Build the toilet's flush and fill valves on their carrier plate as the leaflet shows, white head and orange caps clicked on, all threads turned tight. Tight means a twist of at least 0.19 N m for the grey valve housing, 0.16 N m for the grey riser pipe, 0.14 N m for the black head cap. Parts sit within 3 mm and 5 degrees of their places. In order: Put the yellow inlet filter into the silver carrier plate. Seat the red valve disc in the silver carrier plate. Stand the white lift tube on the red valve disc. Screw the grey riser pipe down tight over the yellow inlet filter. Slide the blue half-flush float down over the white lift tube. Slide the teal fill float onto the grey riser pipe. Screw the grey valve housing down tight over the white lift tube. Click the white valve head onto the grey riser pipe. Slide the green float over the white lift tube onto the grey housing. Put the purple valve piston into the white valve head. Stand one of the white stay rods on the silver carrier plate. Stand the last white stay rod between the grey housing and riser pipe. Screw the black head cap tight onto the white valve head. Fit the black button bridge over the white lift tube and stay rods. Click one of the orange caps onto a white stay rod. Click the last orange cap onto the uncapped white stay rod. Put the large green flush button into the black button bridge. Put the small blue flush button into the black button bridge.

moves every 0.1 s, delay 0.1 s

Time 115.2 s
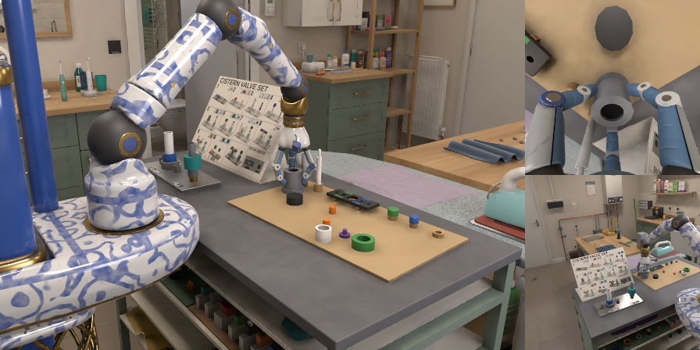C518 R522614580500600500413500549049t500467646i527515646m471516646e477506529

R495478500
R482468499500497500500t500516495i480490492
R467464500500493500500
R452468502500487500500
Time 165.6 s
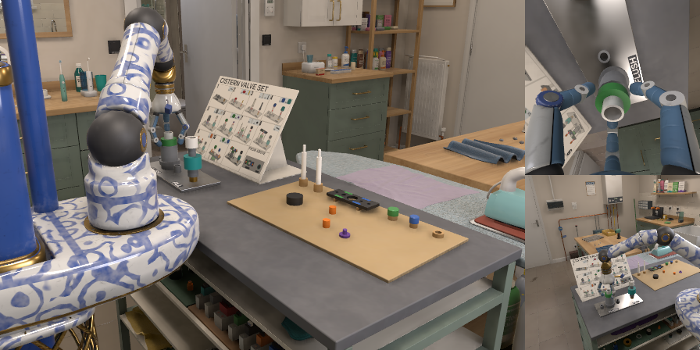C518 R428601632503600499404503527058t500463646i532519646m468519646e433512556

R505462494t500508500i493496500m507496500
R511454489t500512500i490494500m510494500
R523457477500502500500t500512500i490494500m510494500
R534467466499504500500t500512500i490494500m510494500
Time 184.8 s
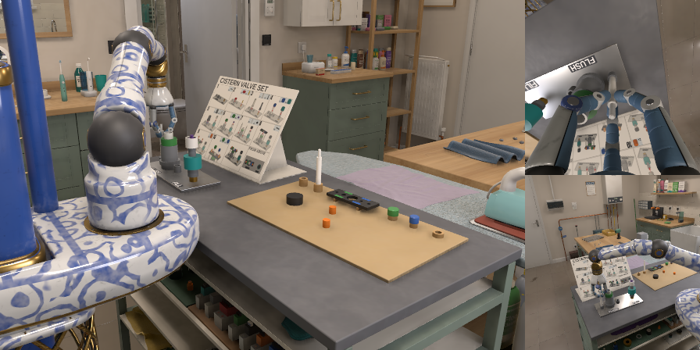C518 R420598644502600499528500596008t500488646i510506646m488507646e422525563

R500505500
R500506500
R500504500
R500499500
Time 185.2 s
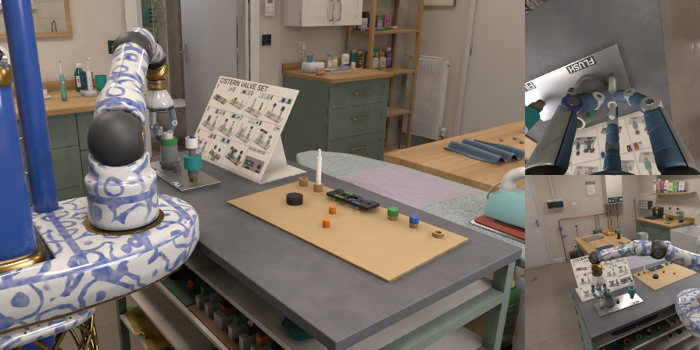C518 R420600644502600499528500596008t500489646i510506646m488507646e422526563

hold
hold
hold
hold
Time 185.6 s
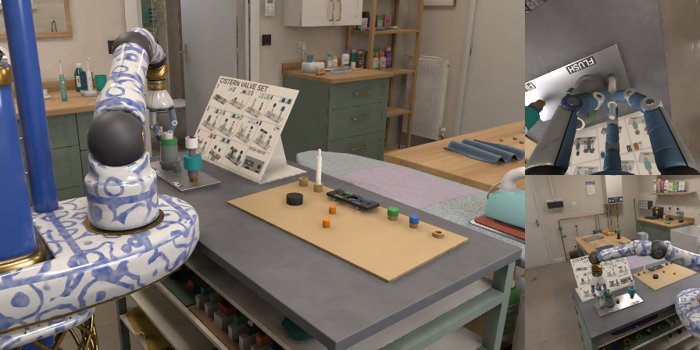C518 R420600644502600499528500596008t500489646i510506646m488507646e422526563

hold
Rt500509495i489494494m513492492
R500500500500501500500t500504498i496498498m505497497
R500500500500502500500t500499500i501500500m499500500
R500500499500502500500t500499500i501501500m499501500
Rt500498500i501501500m499501500
R500500500t500498500i502501500m498501500
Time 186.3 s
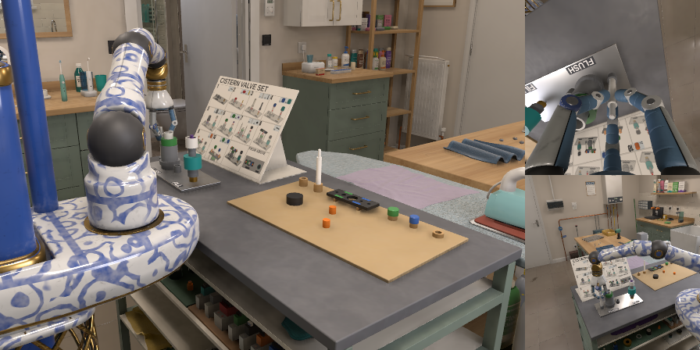C518 R420600644502600499530500595012t500487646i511506646m487508646e422526563

Rt500497500i503502500m497501500
hold
Rt500497500i503502500m499501500
R500497500
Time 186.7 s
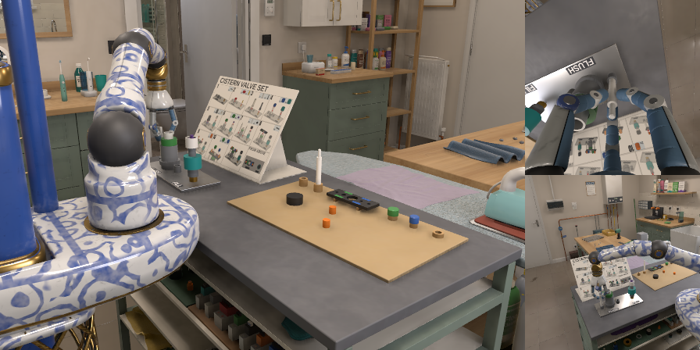C518 R420600644502600499531500595017t500484646i514508646m484509646e422526563

R500489500t500498500
R501478499t500498500i502501500m499501500
R503463498
R507454496
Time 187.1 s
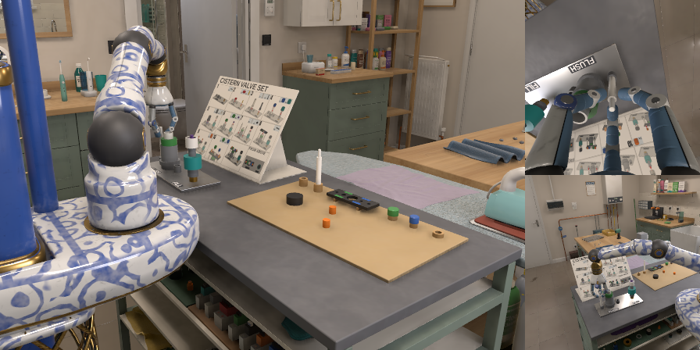C518 R420596644502600500531500595021t500481646i516509646m484510646e423525563

R524462488499498500500
R543477479499495500500
R554489473499493500500
R557496471500493500500
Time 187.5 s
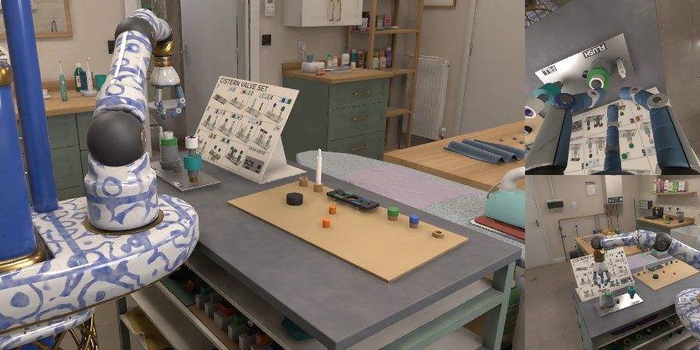C518 R430581639502600499527500596023t500481646i517510646m483510646e427515558

R557500472500492500500
R558501472499491500500
R559501472499490499500
R559501471499490499500
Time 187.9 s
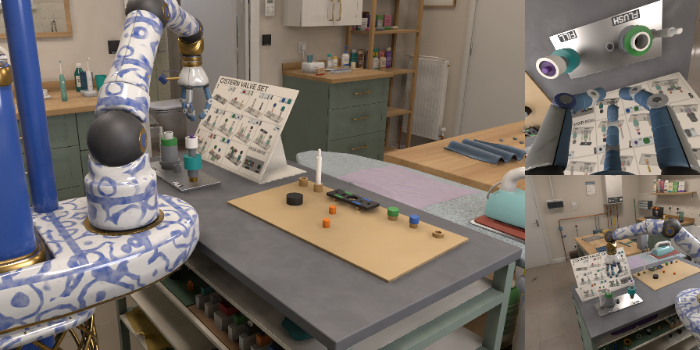C518 R453580626501600500516500599023t500481646i517510646m483510646e437503547

R558500471500489500500
R558500472500489500500
R558501472499489500500
R558501472499489500500
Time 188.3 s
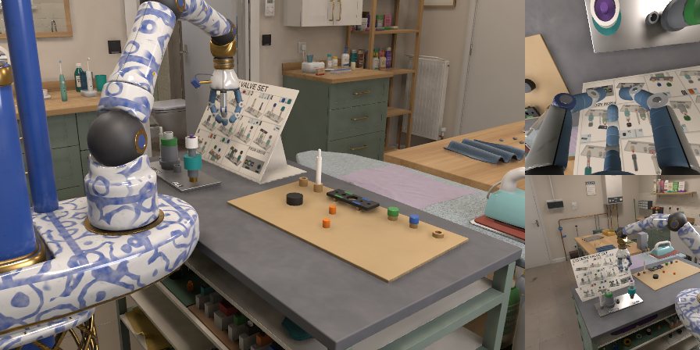C518 R477581614501600500500500600023t500481646i517510646m483510646e448498540

R558501472500490500500
R558500471500490499500
R557500472500490499500e522503493
R558500472500491500500e523506494
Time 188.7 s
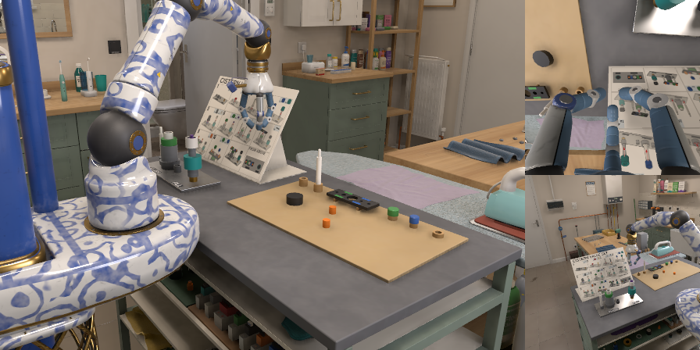C518 R501581601500600500485500599023t500481646i517510646m483510646e458497534

R558501472500492500500
R557501472500492499500
R553501474500493499500
R546502477500495499500
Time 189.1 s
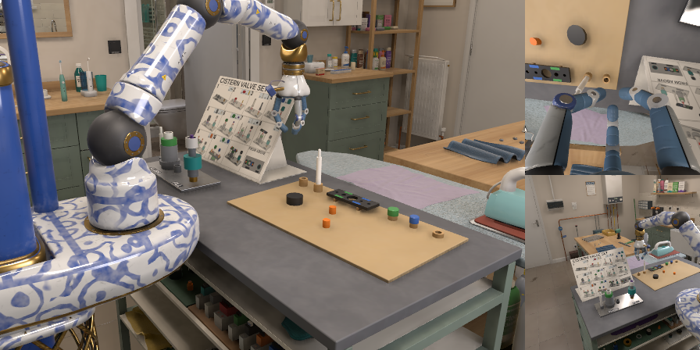C518 R525581588500600500472500596023t500481646i517510646m483510646e469501531

R532506484
R519508490500499500500
R509507496
R503506499
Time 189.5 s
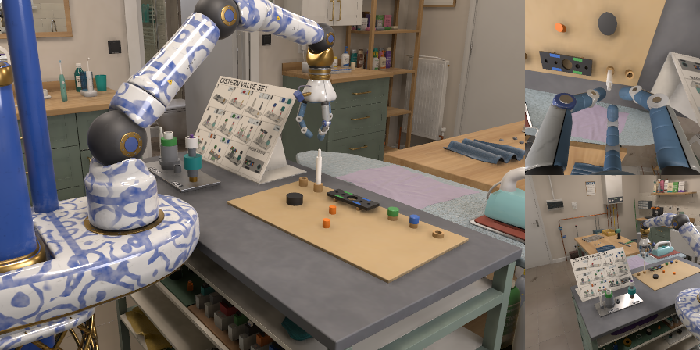C518 R539584581500600500467500594023t500481646i517510646m483510646e477505530

R500503500500500499500
hold
hold
R500500500
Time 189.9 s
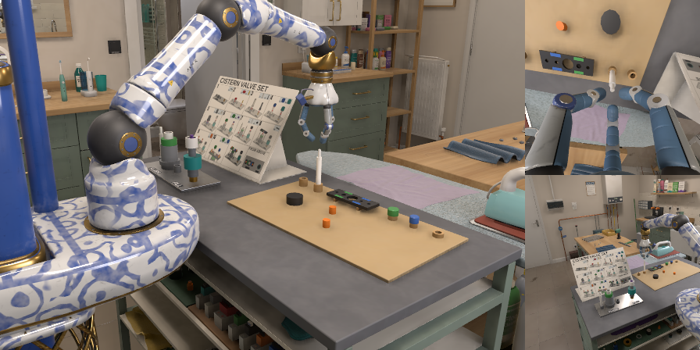C518 R540585580500600500467500594023t500481646i517510646m483510646e478506530

R500502500
R500509501
R500518501
R500525501
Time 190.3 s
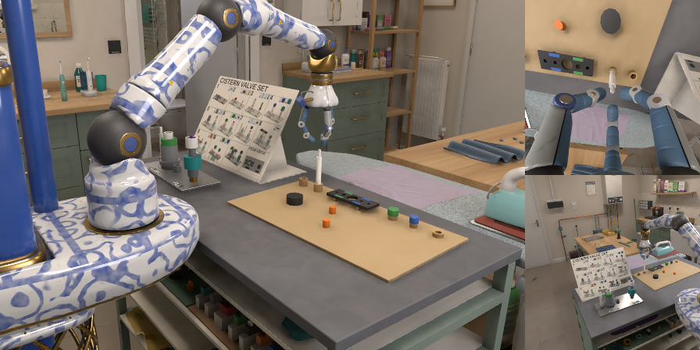C518 R540588580500600500467500594023t500481646i517510646m483510646e478506530

R500527500
R501523500
R501518500500500500500t500502500i498499500m501499500
R500512500t500504500i497498500m503498500
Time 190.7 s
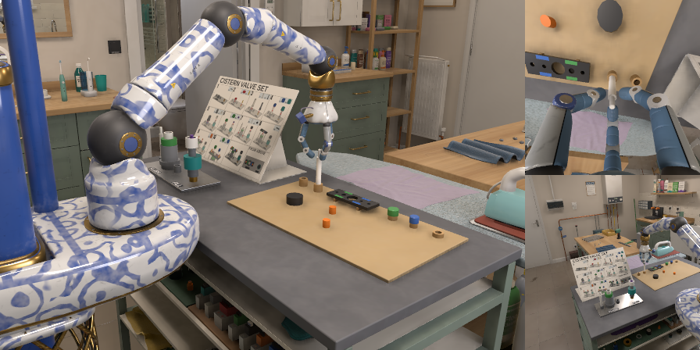C518 R540598581500600500467500594023t500481646i517510646m483510646e480509532

R500507500i497498500
Rt500504500i496498500m503498500
Rt500504500i496498500m504498500
R500500500t500504500m504498500
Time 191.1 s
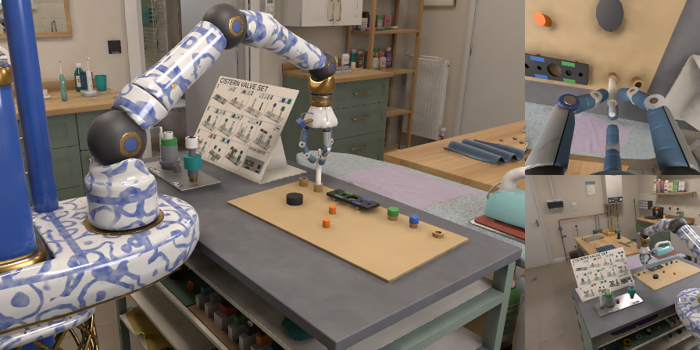C518 R540601581500600500467500594015t500485646i514508646m486508646e480510532

Rt500504500i496498500m504498500
Rt500501500i497499499m502498499
Rt500506497i491495495m508495495
R500498499t500510494i486492491m514491491
R500489499t500512493i485491490m516491490
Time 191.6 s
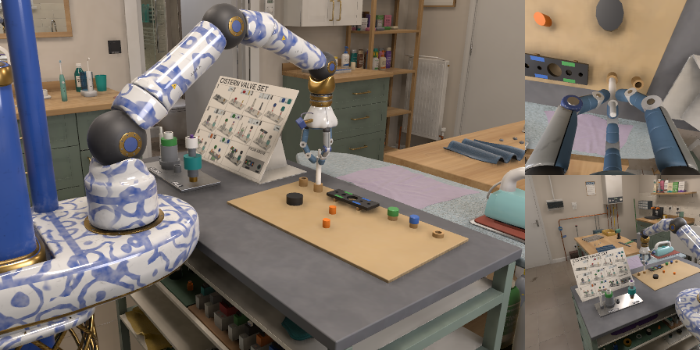C518 R540601581500600500467500594011t500487647i511507647m488507647e480510532

R497477500
R484467501500499500500m515492491
R468463503500497500500
R452467504500494500500
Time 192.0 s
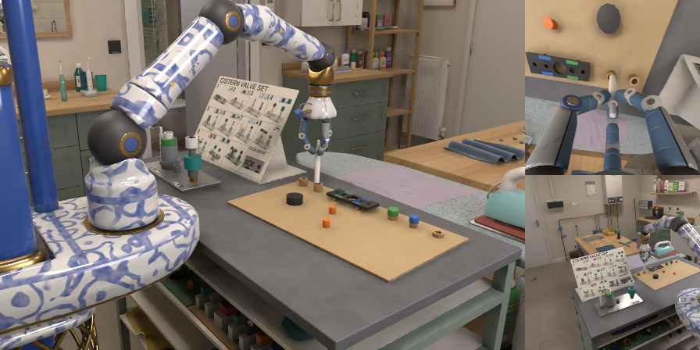C518 R538593581500600500467500594009t500488646i511506646m489507646e477506530

R441473506499492500500
R435479507499491501500
R433482508499490501500
R435483511499489501500
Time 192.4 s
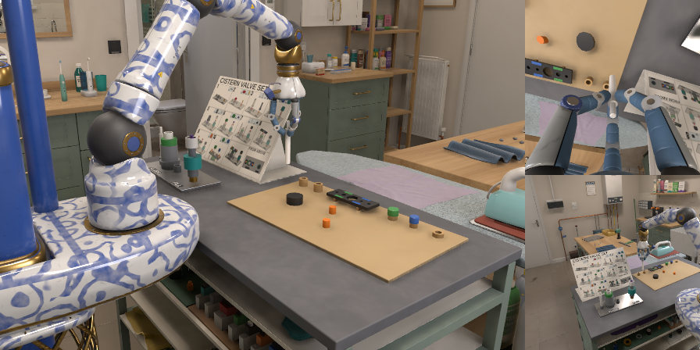C518 R515581584501600500457500590009t500488646i511506646m489507646e463493525

R435482515500488501500
R437482521500488501500
R438482524499487501500
R440483528499487501500
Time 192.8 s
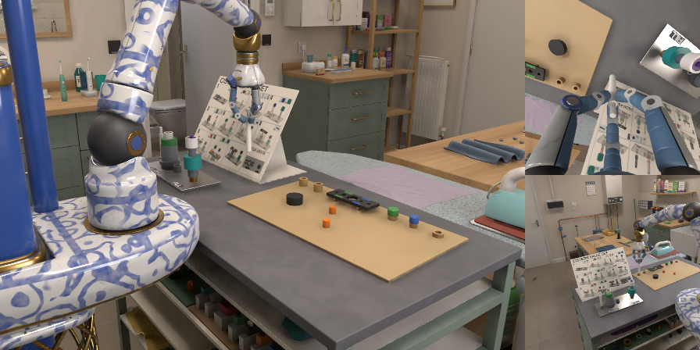C518 R489573591501600500443500582009t500488646i511506646m489507646e451487522

R442483531500488501500
R442483531500489501500
R442484531500490500500e483508519
R442488532500491500500e482511522
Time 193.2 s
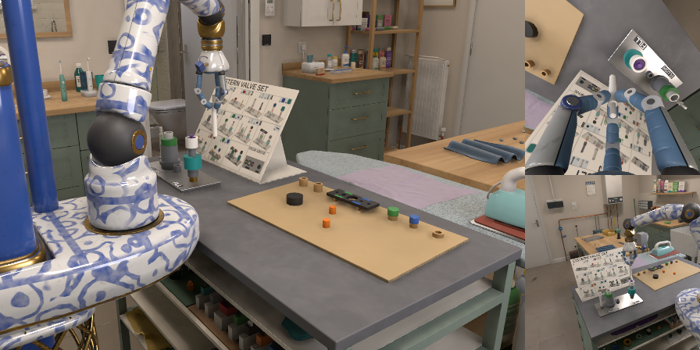C518 R464566604500600499429501571009t500488646i511506646m489507646e445488526

R443497531500492501500
R451518527501494501500
R463539521501496501500
R478551513
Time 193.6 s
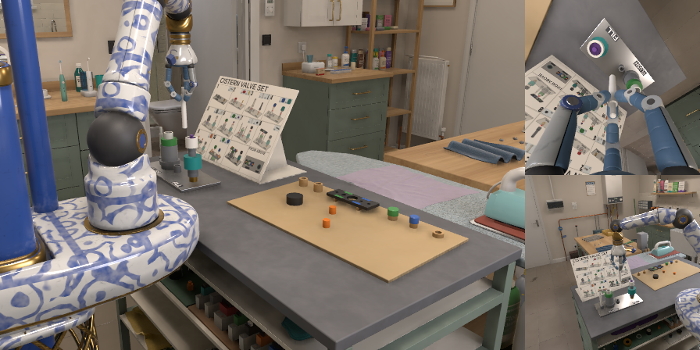C518 R442566618501600499422501562009t500489646i511506646m489507646e438494537

R491553505
R499542501
R501530499
R502518500
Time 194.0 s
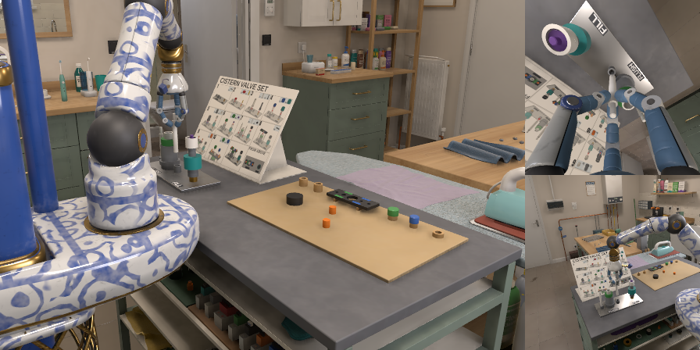C518 R435586621500600499421500561009t500489646i511506646m489507646e437499543

R501510499
hold
hold
hold
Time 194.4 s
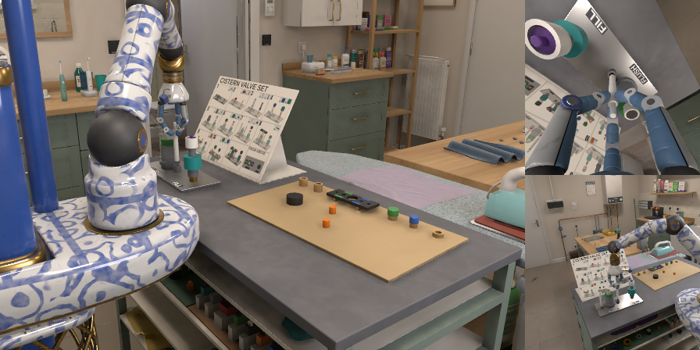C518 R436591621500600500421500561009t500489646i511506646m489507646e438500544

hold
hold
R500500500
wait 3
R501501500
R501503500
R500505500
R500506499
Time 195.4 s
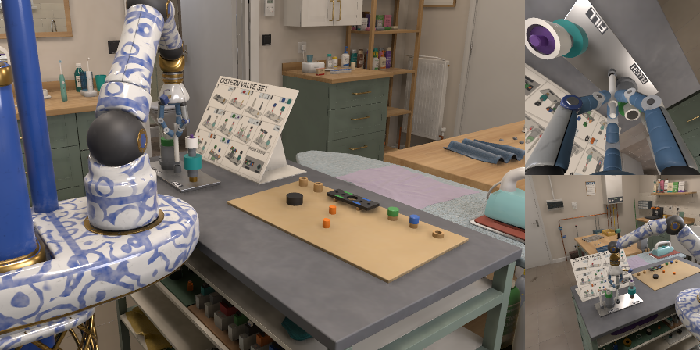C518 R436592621500600500421500561009t500489646i511506646m489507646e438500545

R500505499
R501505500
R501505500
R500505500
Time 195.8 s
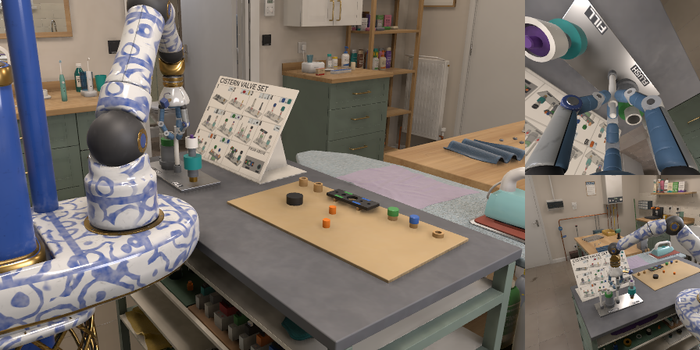C518 R436594621500600500421500561009t500489646i511506646m489507646e438501545

R500505500
R500505500
R500506500
R500506499
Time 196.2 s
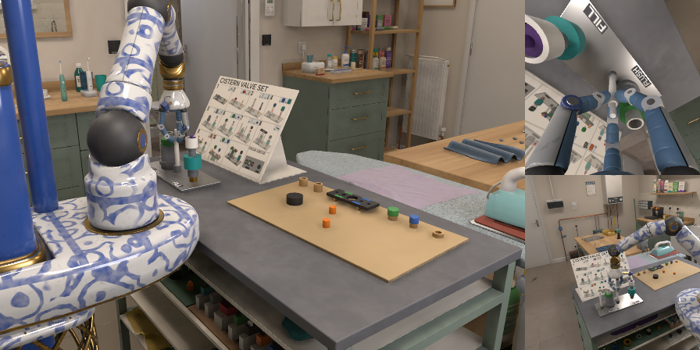C518 R436597621500600500421500561009t500489646i511506646m489507646e438501546

R500506499
R500505500
R500505500
R500505500
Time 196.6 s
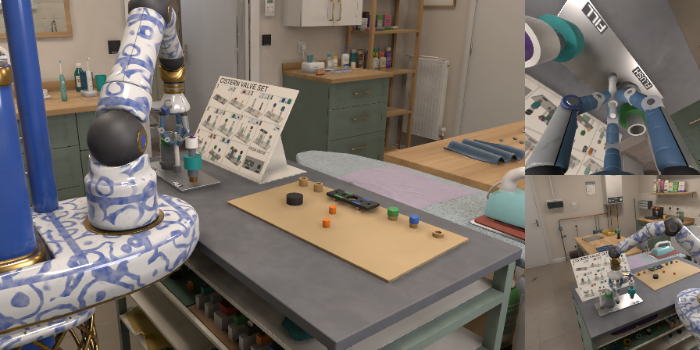C518 R436599621500600500421500561009t500489646i511506646m489507646e438502547

R500504500
R500499500
R500499500
hold
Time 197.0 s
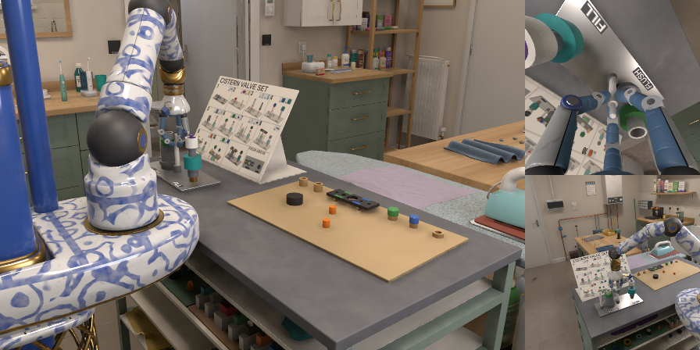C518 R436600621500600500421500561008t500488645i511506645m489507646e438502547

hold
hold
hold
Rt500507496i491495495m510495494
R500500500501501500500t500502499i498499499m503499499
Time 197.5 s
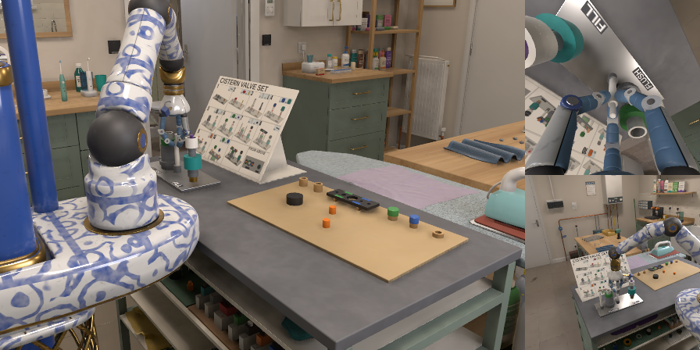C518 R436600621500600500421500561009t500488645i511506645m489507646e438502547

R500500500500502500500t500499500i501500500m499500500
R500500500500502500500t500499500i501501500m499501500
Rt500498500i501501500m498501500
Rt500498500i502501500m498501500
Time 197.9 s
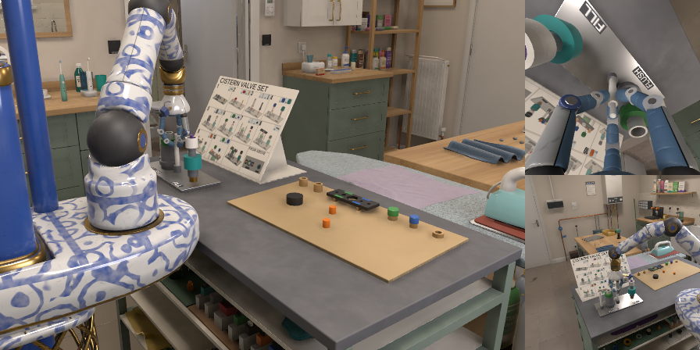C518 R436600621500600500422500563013t500487646i513507646m487508646e438502547

Rt500497500i502501500m497501500
Ri502501500m498501500
Rt500497500i502501500
R500497500m499501500
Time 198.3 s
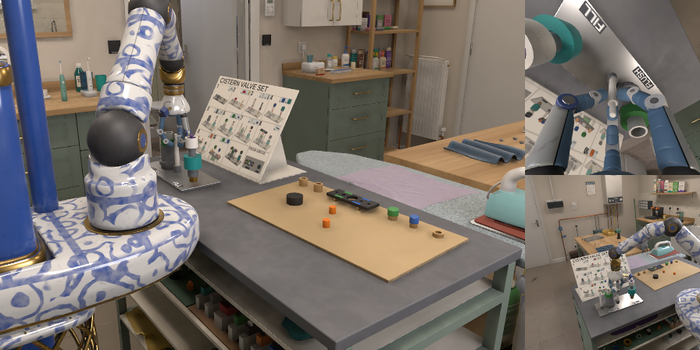C518 R436600621500600500422500563018t500484646i514508646m485509646e438502547

R500488500t500498501i502501501
R502476499t500496501i504502501m497502501
R507462494t500491501i508505501m492504501
R514454489t500486500i512507500m488507500
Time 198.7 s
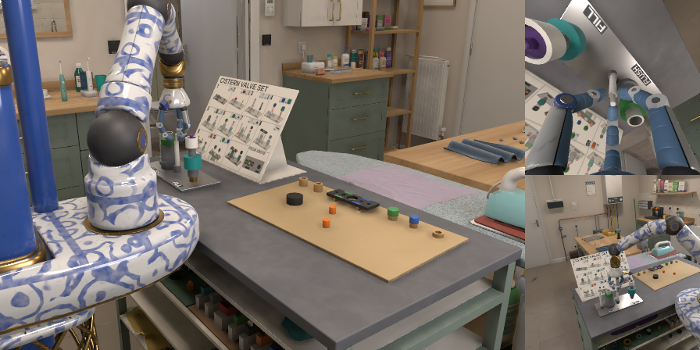C518 R436593621500600500422500563024t500480647i517510647m483510646e438501545

R529459480t500486500i512507500m487507500
R543473471
R553490465499501500500i505503500
R555504463
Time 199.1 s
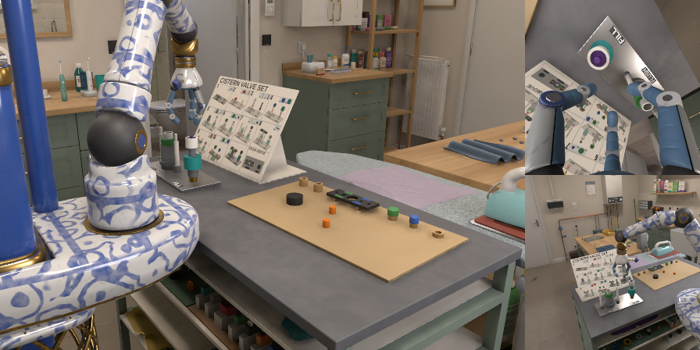C518 R450579611500600501422499563053t500465647i529517647m470517647e441492534

R555511463499501499500
R555512463
R555512462499501500500
R554512463499501500500
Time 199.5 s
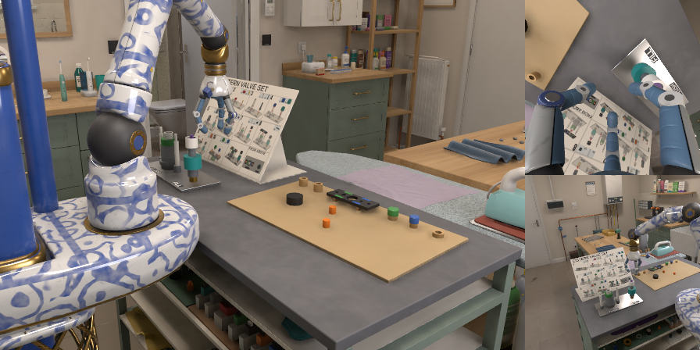C518 R472583594500600501423499564055t500464647i531518647m469518647e447487524

R554512463
R555512463500501499500
R555512463
R555513463499501499500
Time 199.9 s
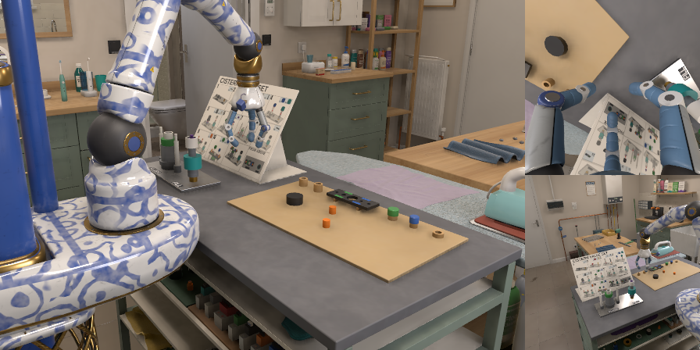C518 R495588578499600501424499565055t500464647i531518647m469518647e454487518

R553517464499501499500
R550522466e522509500
R542530471500501499500
R532536479
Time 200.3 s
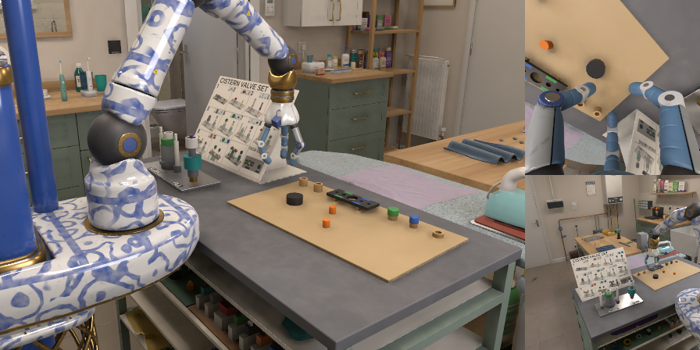C518 R516596563499600500425499566055t500464647i531518647m469518647e463489516

R518533489
R507525496
R501516499
R500509500
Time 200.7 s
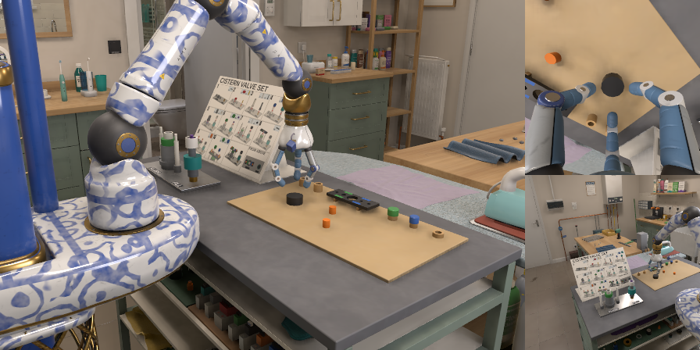C518 R522609558500600500425500566055t500464647i531518647m469518647e472495518

R500504500
hold
hold
R499509500
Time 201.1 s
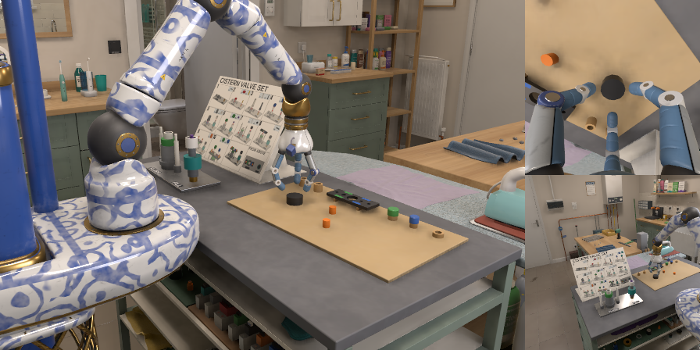C518 R522611558500600500425500566055t500464647i531518647m469518647e473496519

R499518500
R500522501
R500519501t500503500i497499500m503499500
R500513500t500506500i495497500m505497500
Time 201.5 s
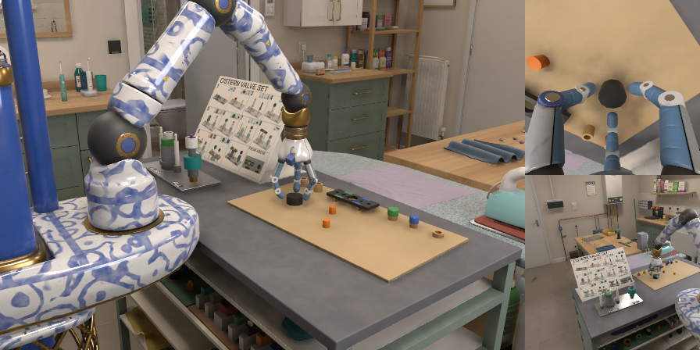C518 R522618558500600500425500566055t500464647i531518647m469518647e475498521

R500507500
Rt500505500i495497500m505497500
R500501500t500505500i495497500m505497500
Rt500505500i495497500m505497500
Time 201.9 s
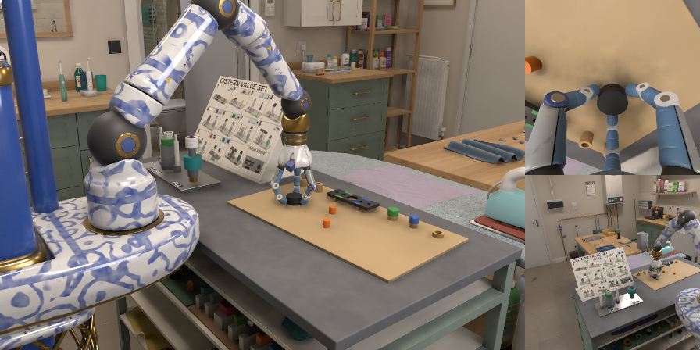C518 R522621558500600500425500566043t500471647i526515647m474515647e477500522

Rt500503499i496498499m504498499
Rt500509496i488493495m511493495
Rt500515493i481489490m519489490
R499499500t500517493i479488489m521488489
R496492501500499500500
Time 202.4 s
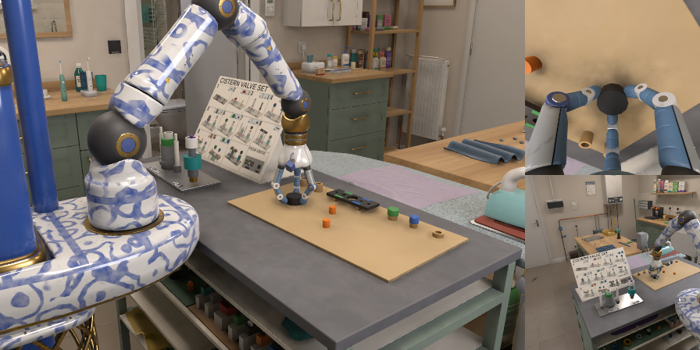C518 R522620558500600500425500566038t500473646i523514646m477513646e477500522

R490484505500497500500
R478476512500492500500
R465473518500486500500
R457472523500480500500
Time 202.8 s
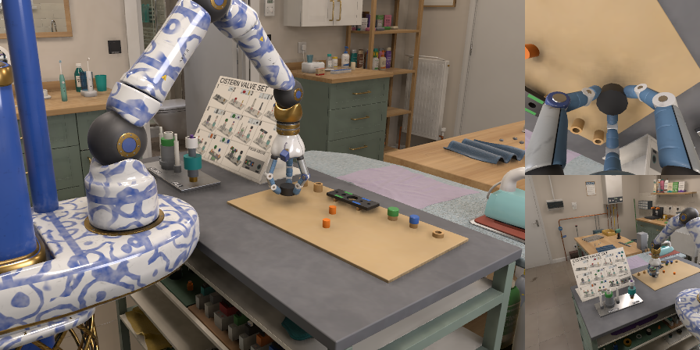C518 R516613562500600500420500560037t500473646i523514646m477513646e472496521

R452471525499476501500
R450470527499472501500
R450471527500469500500
R450471526500468500500
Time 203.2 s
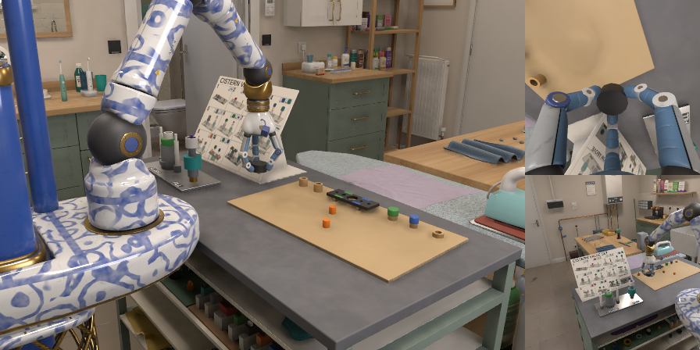C518 R496601573500600500404500526037t500474646i523514646m477513646e461489519

R450471526500468501500
R450471526499469501500
R451471526500470500500e483496502
R450471527500471500500e484498504
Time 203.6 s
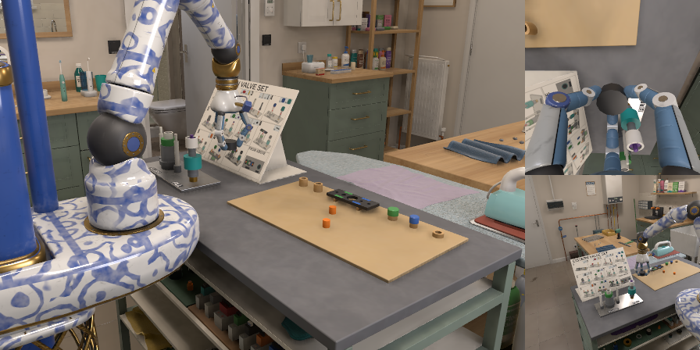C518 R476589585501600500402501481037t500474646i523514646m477513646e453486517

R450473527500475501500e487500507
R454478525500481501500
R460486521500486501500
R473498514500492501500t500515494i481487490
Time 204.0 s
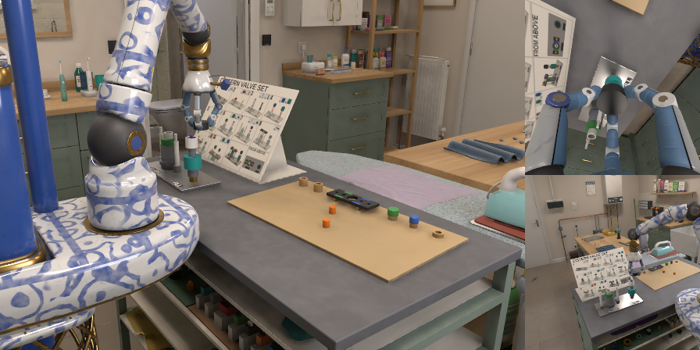C518 R456578596501600500414500450037t500474646i523514646m477513646e447486520

R486507508
R495509504
R498507501
hold
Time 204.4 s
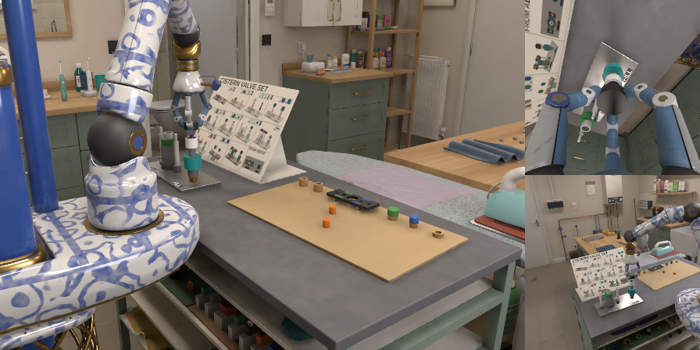C518 R450581600500600500416500446037t500473646i524513646m477513646e446487524

R500501500
hold
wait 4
R500501499500500499500
R500503499501500498500
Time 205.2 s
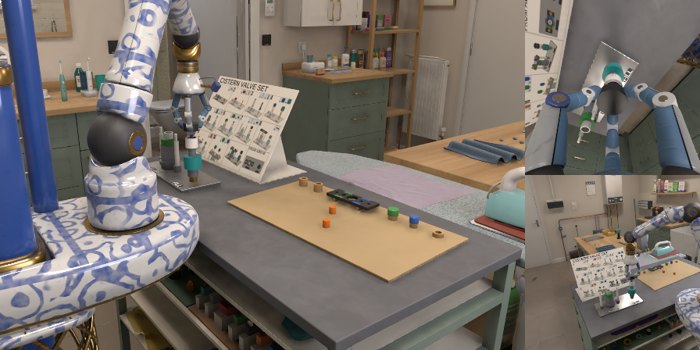C518 R450581600500600500416500446037t500473646i524513646m477513646e447487524

R500505499
R500505499501500498500
R500505500501500498500
R500505500
